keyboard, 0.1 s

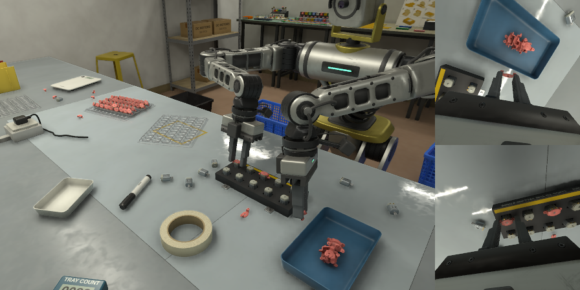R 50 440 718, -12 98 -13, 73 0 -68, 31. L 164 411 473, 6 97 -24, -48 -19 -86, 22. Base. Camera 486, -1 48 88, 100 2 0

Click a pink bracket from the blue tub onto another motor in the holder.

R> r4 L> a2 r1 w10 k1 q9 j6 x22
